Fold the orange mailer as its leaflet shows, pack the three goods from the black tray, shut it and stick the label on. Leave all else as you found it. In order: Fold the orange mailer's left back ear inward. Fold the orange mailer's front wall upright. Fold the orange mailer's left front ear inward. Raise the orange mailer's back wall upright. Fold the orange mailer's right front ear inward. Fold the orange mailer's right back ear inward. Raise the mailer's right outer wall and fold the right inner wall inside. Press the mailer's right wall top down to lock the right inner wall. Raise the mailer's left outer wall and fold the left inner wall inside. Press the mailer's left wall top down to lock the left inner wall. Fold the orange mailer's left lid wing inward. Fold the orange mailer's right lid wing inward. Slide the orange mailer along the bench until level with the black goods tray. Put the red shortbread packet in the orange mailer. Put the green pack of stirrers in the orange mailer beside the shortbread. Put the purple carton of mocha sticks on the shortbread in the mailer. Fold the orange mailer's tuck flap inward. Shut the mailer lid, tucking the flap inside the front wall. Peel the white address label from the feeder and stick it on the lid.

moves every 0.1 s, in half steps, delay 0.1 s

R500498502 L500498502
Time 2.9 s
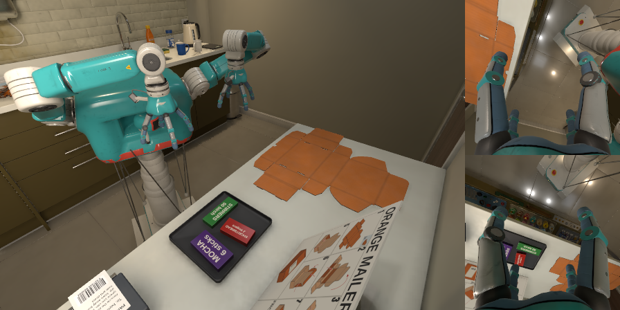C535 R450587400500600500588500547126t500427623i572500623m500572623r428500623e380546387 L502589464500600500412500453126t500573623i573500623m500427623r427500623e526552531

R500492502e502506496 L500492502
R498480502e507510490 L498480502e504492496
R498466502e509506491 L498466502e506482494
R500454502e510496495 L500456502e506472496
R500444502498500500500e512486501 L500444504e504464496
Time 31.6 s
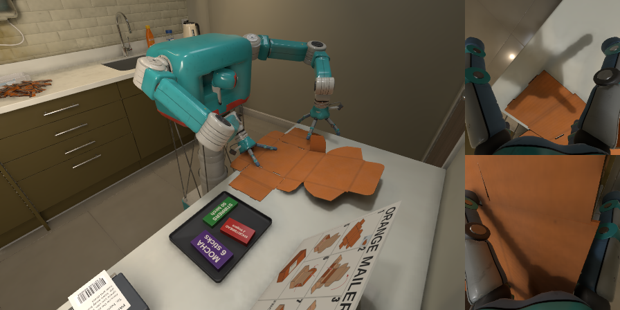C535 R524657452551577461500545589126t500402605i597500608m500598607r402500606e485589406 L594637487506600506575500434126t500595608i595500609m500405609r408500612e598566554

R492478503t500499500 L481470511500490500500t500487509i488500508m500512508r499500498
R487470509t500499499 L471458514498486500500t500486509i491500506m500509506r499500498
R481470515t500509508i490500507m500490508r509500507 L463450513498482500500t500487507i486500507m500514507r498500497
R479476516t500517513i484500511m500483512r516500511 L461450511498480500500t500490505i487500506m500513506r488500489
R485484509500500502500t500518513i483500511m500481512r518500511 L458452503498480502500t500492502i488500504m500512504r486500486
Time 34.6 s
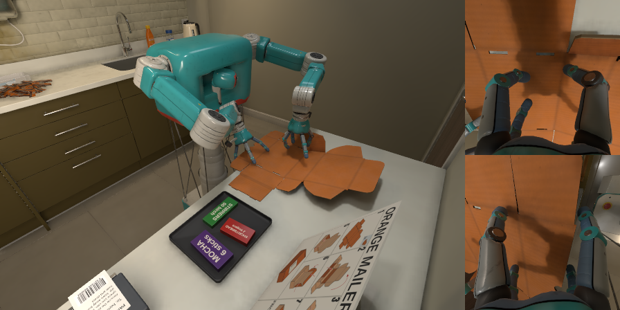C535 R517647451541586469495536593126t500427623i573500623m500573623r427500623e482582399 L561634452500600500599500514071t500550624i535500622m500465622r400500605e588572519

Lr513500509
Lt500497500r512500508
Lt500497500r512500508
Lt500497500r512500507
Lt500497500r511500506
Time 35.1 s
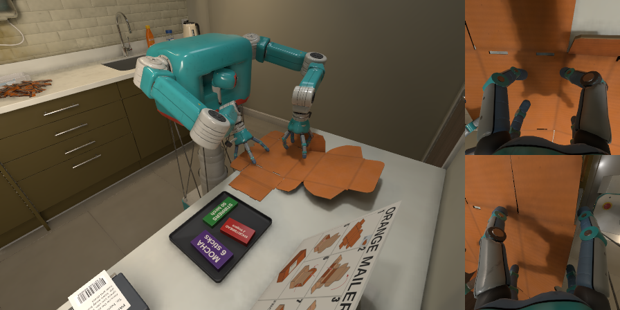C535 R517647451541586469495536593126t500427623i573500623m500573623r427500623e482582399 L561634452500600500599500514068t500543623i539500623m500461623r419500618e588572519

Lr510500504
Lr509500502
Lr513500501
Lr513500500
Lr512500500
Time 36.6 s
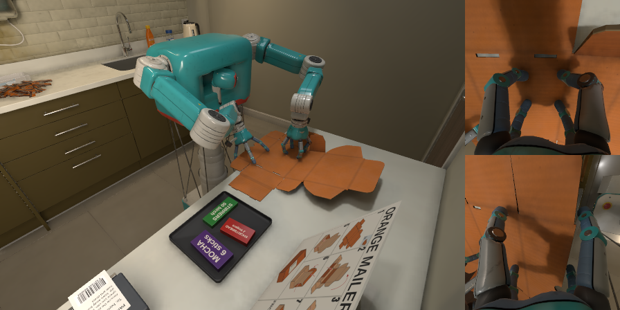C535 R518646451541586469496536593126t500427623i573500623m500573623r427500623e483581399 L561641451500600499599500512062t500539623i538500622m500464622r462500622e587575518

R506456494502502502500 L498522502502500500500i503500501m500495502r497500501
R509450491504500504500
R513448489506500506500 Li503500502m500494503
R517450485506500506500 Lm500493503r496500502
R523452482506500506500i496500501m500498501 Lm500492503r495500502
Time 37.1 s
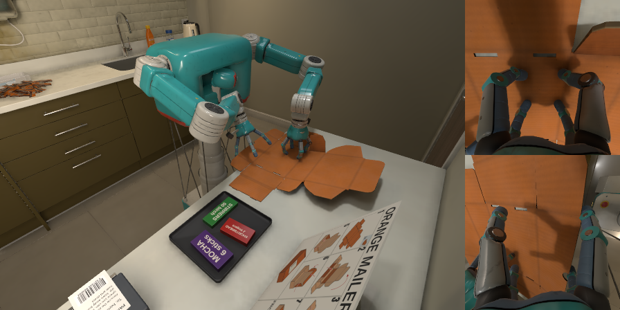C535 R519635449537588471496533594126t500427623i577500621m500574622r427500623e482573395 L561641450500600499599500512063t500540623i539500622m500464622r462500622e587576518

R528458480505500508500i492500503 Li503500502
R528468478507500511500i497500501 Lm500490502r495500501
R530478474511500513500 Lr494500501
R534488472513498517500i501500500 Li504500502m500489502
R536494471513500519500 Lm500488502
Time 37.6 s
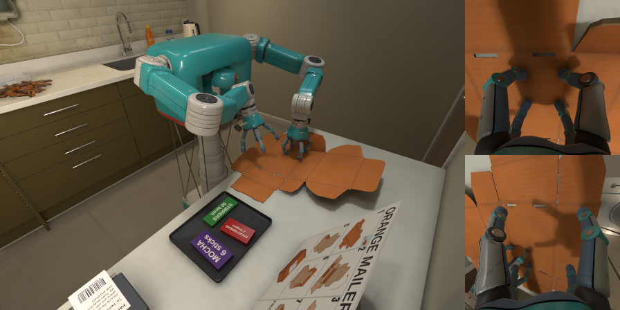C535 R527626443528593478493525597126t500427623i572500623m500573623r427500623e479566391 L561641450500600499599501512063t500540623i539500623m500464622r462500623e587576518

R538500471515500517500 Lm500487502r493500501
R540506469515500515500 Li505500502
R541510467513500515500 Lm500486502r493500502
R536514473509500513500
R530518478507500509500 Li506500502m500485502r492500502
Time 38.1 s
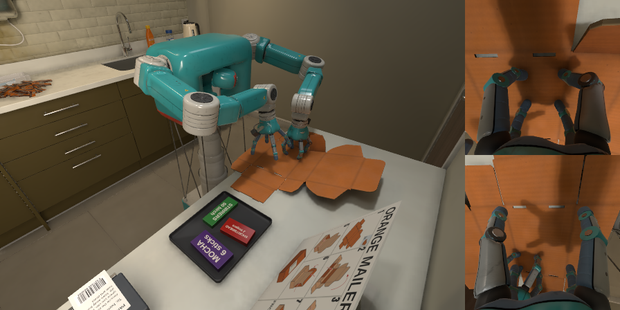C535 R537628435513599490490511599126t500427623i573500623m500572623r427500623e479567391 L561641450500600499599501512063t500540623i538500623m500463623r462500623e587575518

R523518482 Lm500485502
R517514485 Li507500502m500484502r492500501
R506506494500500502500
R492494505502500504500 Li508500502m500483502r491500501
R479488516
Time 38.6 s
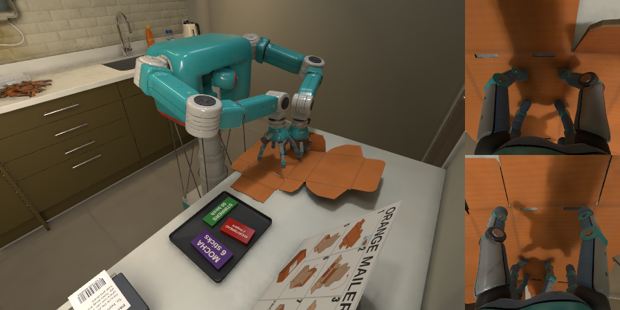C535 R541632432509599493490508599126t500427623i573500623m500572623r427500623e480569392 L561641450499600499599501512064t500540623i538500623m500462623r461500623e587575518

R470490524504500502500
R468498526506500504500 Li509500501m500482501
R470508524506500506500
R477520518505500508500 Li510500501m500482501
R483528515505500508500 Lm500482501
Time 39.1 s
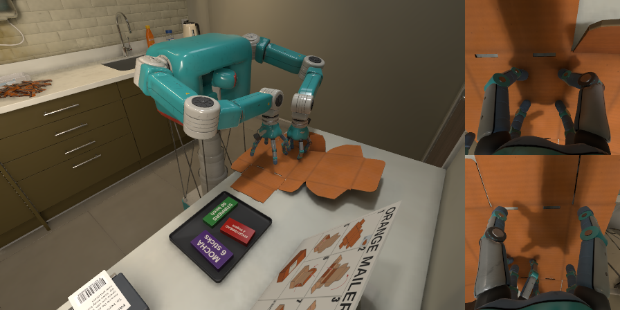C535 R533632439505600497489504599126t500427623i573500623m500572623r427500623e478571391 L561641450499600499599501512065t500540623i538500623m500461623r460500623e587575518

R487534511507500509500
R487536509507500509500 Li510500501m500482501
R489532507507500509500 Lm500482501
R493524508507500509500 Li511500501r494500501
R496514506
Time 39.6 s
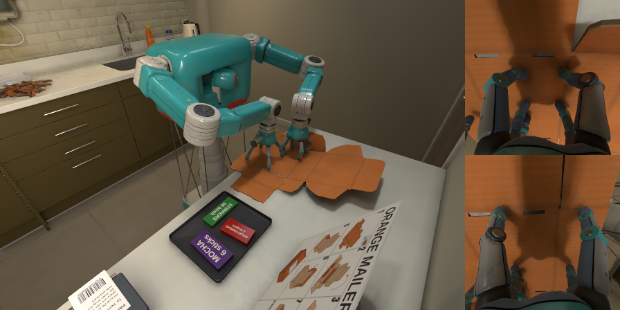C535 R529641441497600503489497599126t500426623i573500623m500572623r427500623e478576393 L561641450499600499599501512066t500540623i539500623m500460623r460500623e587576518

hold
Rt500503501
R498508500t500504501r502500501 Lr494500500
Rt500505501
R496496500500498502500 Lr495500500
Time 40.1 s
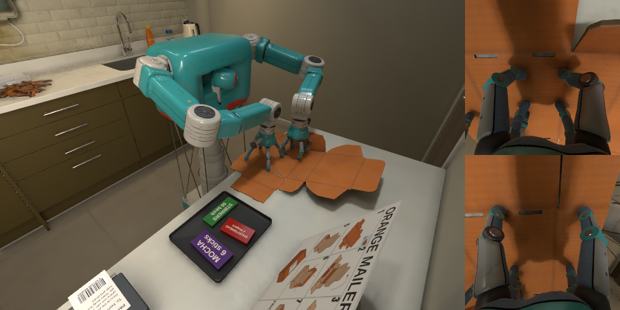C535 R529642442497600503489497599126t500424622i573500623m500572623r426500622e478577393 L561641450499600499599501512067t500540623i540500623m500460623r458500623e587576518

R494482500496494498500t500506502r503500502
R487468509491494487500
R478458520484498477500t500499500r501500500e499468490 Lr498500501
R467464534480500472500 Lr499500501
R463476541478500470500r499500499
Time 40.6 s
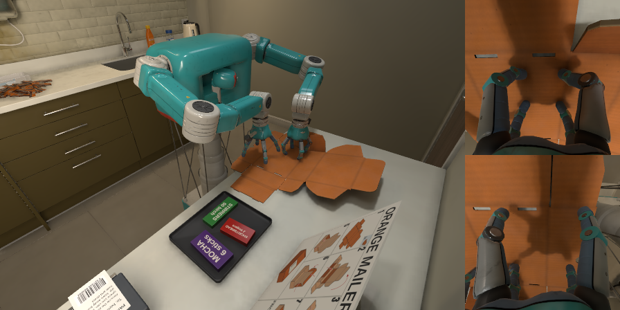C535 R525634446512599492487510599126t500428623i573500623m500572623r429500624e478571391 L561641450499600499599501512067t500540623i540500623m500460623r458500623e587576518

R461496543476500470500t500499500 Lr500500501
R467514540476500472500
R478528532478500472500
R488536523480500470500 Lr501500500
R499536516480500472500
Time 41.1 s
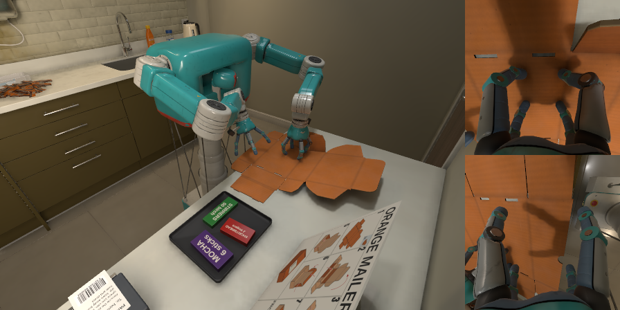C535 R518639455538588472493533594126t500427623i573500623m500572623r428500623e486577400 L561641450499600499599501512067t500540623i540500623m500460623r458500623e587576518

R505532508480500474500 Lr502500500
R508522501482500477500
R508510495487500481500 Lm500484501r503500500
R511494493493500489500 Li508500501
R513478491 Lr504500501
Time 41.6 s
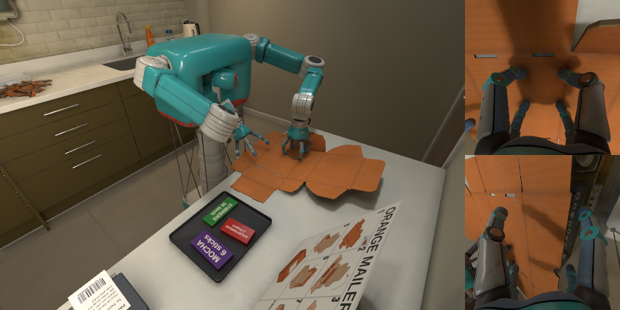C535 R520643455554575461500547589126t500427623i573500623m500572623r428500623e489582407 L561641450499600499599501512067t500540623i540500623m500460623r458500623e587576518

R513466489 Li508500502
R511460489502500504500 Lr505500500
R513458485505500508500
R515458481509500511500 Lm500487501r505500500
R518460473511502515500i498500501 Li507500501r504500500
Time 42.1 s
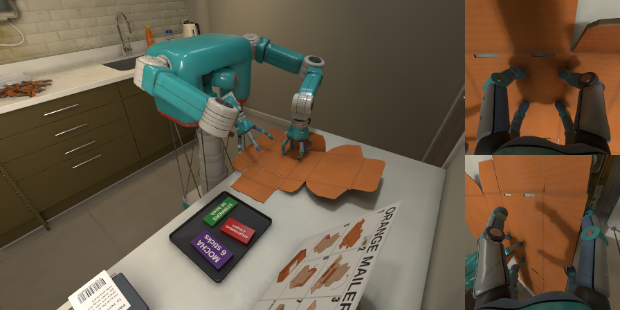C535 R523633452550579464498543590126t500427623i575500622m500575622r428500623e488574402 L561641450499600499599501512069t500540623i541500623m500458623r460500623e587575518

R522462470515500519500i497500501 Lm500488501
R525468466516500523500m500495502
R525476462516500523500i497500501 Lm500489502
R527482462516500521500i497500501m500496502 Li506500501
R527490460516498521500m500498501 Lm500490502
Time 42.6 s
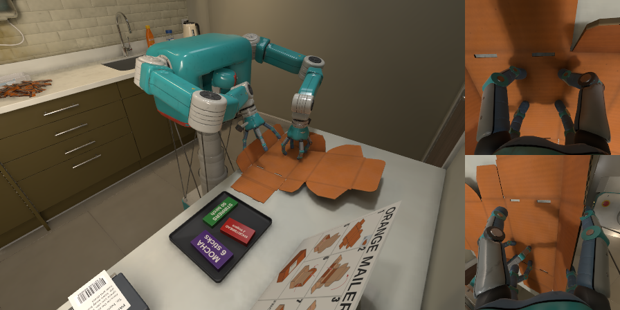C535 R528627444533591475492529595126t500427623i574500623m500573623r428500623e481565393 L561641450499600499599501512069t500540623i541500623m500458623r461500623e587575518

R529496460516498523500i497500501
R533502460516500523500i497500501m500497501
R537506463517500519500 Li505500501m500491501r502500499
R537510465515500515500
R536514469509500513500m500495502 Lm500492502r501500500
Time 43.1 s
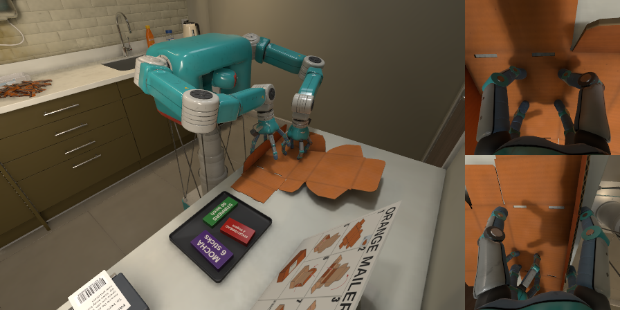C535 R536628435515598490488512598126t500427623i573500623m500575622r428500623e478565390 L561641450499600499599501512069t500540623i541500623m500458623r463500623e587576518

R534518472507498511500 Lm500492502r498500500
R528518478m500494502 Li504500501m500493502
R521514482i497500502 Lr498500500
R509506493500500500500m500494502 Lm500494502
R494496504502500502500
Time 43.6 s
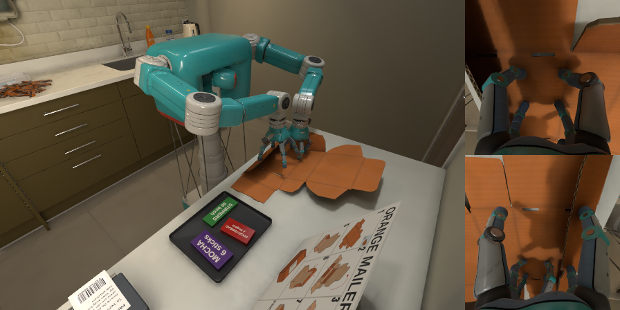C535 R542632431509599493486508599126t500427623i574500623m500574623r428500623e480567392 L561641450499600499599501512069t500540623i541500623m500458623r461500623e587576518

R481492513502500502500m500494503
R470494522502500502500 Li503500501m500495502
R466500526504500504500 Lr499500500
R470508522504500506500m500497501 Lm500496502
R477520516505502508500i499500500
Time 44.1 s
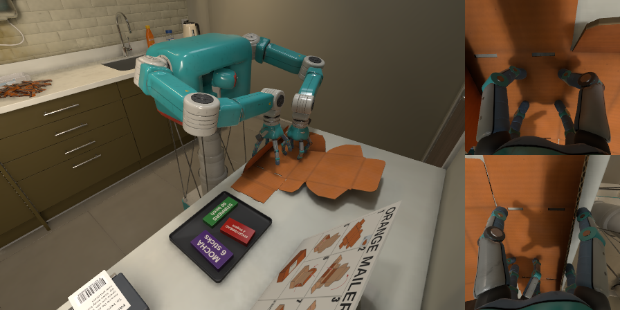C535 R534631436506600496486504599126t500427623i571500624m500570624r428500623e478567391 L561641450499600499599501512069t500540623i541500623m500458623r461500623e587576518

R483530515505500508500i501500499m500499500 Li502500501m500497502
R487534511505500508500i502500499
R487536509507500509500m500501499e504516506
R489532509507500511500m500502499e502518506 Lm500498502
R493526508507500509500e502520506 Li501500501
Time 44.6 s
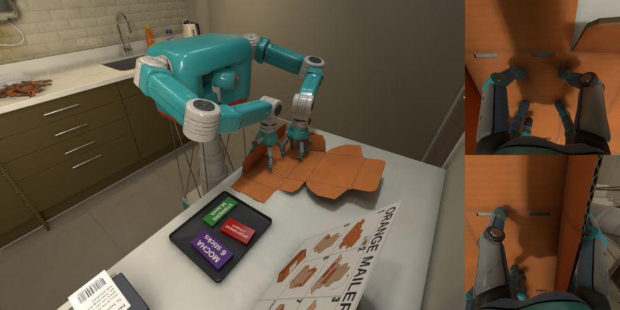C535 R530640440497600502486497599126t500427623i572500623m500570624r428500623e479573392 L561641450499600499599502512068t500540623i541500623m500459623r461500623e587576518

R496516504i501500500m500502500 Lm500498502
R498510500502500502500 Lm500498502
Rm500501500
R498508498t500502501 Li500500501m500498502
Rt500503501r501500501
Ri499500499 L499514510m500498502
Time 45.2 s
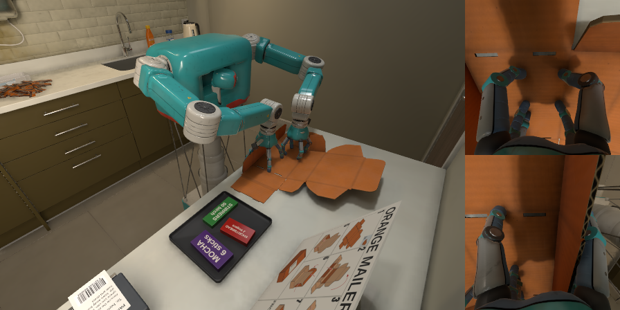C535 R530641440496600503486496599126t500426622i573500623m500573623r427500623e479573392 L561641450498600499599502512067t500540623i541500623m500460623r461500623e587576518

L499502510
Rt500504502 L499474508i500500501
Ri501500500 L498442506m500499501
R494508502 L492416505500502498500i499500499m500502499
R490508505t500504502r502500501 L487412511500506500500
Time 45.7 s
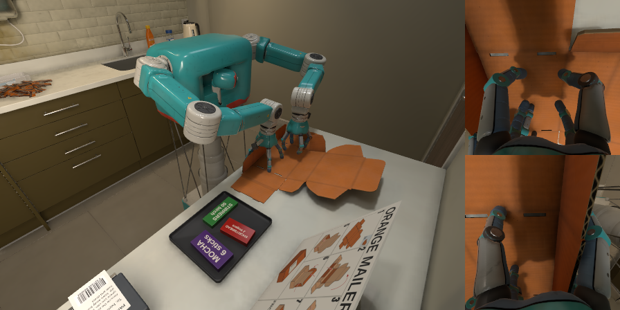C535 R529641440496600503486497599126t500426623i573500623m500573623r426500623e479573392 L560631452500600500599500511068t500540623i540500624m500458625r460500623e589570519

R483508509504502504500t500505502m500500499 L482416521502510502500m500502498
R477508514504504504500 L478422532504514504500
R473508516 L480442553504518506500
R471506518504504504500t500507503r505500502 L489468573504520506500
R473506518t500508503 L495488588506518506500
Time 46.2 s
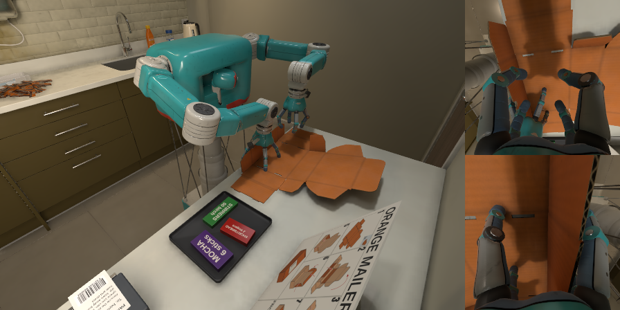C535 R525641443496600503488496599126t500424622i573500623m500573623r424500622e477574391 L556614464496600502600504497066t500540623i540500623m500461623r460500623e593561526

R473506518504502504500t500509503r506500502 L497496590504518506500
R473508518504504504500m500500501r507500502 L499502590504518504500
R473508518t500509503 L501504590506518504500
R471506518504502504500t500510503r507500503 L503504589506518506500e512492575
R471506518504502504500r507500503 L504504587504518506500
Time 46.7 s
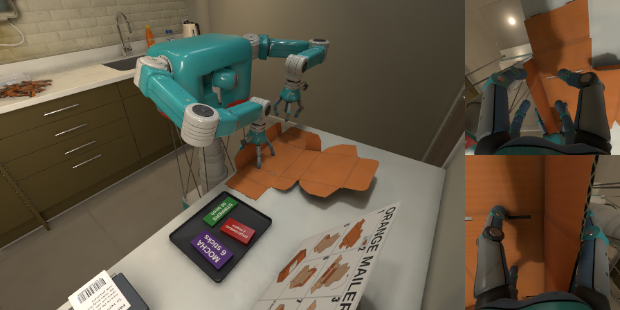C535 R519641447496600503490497599126t500426622i573500623m500573623r425500622e477575391 L556614489492599507598509481066t500540623i540500623m500461623r460500623e598561547

R473508518504504502500t500510503 L504506587504516504500
R473508518m500499500r508500503 L502506582504516504500
R475508516504502504500t500510503 L499504566504514504500
R477506516504502504500r508500503 L497502546504510502500
R481506513506502504500t500510504 L498500526
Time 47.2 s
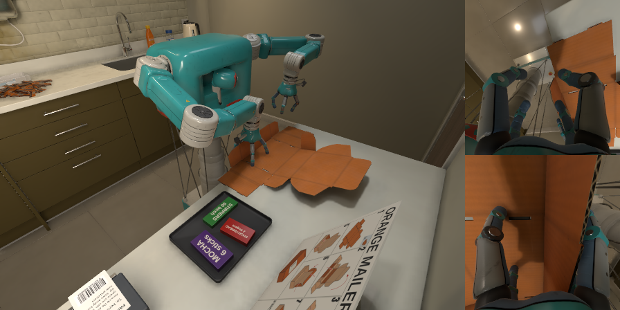C535 R514641451497600502492497600126t500427623i573500623m500572623r426500622e476576391 L556616508490599511594513468066t500540623i540500623m500460623r460500623e598559565

Rr509500503
hold
Rr508500503
hold
Rt500510503
hold
L500500500
Rr508500503
